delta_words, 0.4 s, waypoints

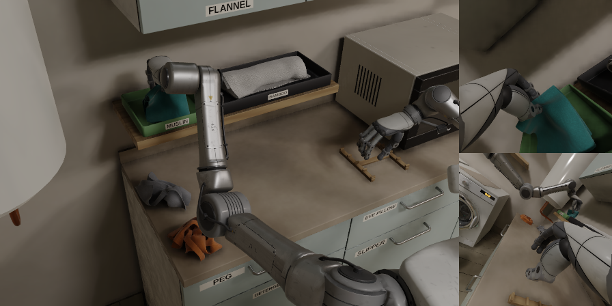R 431 872 1132, -36 93 -11, -89 -37 -27, 44, tips 14 21 135, 25 81 135, 7 81 136, -12 82 132. L -197 659 1186, -23 86 45, 38 51 -77, 0, tips 17 -43 134, 25 -59 135, 7 -58 135, -12 -53 131. Base. Camera 996, 0 61 80, 100 1 0

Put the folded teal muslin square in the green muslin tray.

R right 0 tipaway 0 open 1t500500500i500500500m500500500r500499500 L left 10 down 17 away 17 tipnear 3 tipright 1t501484494i498509496m499507497r500501500 B500500500
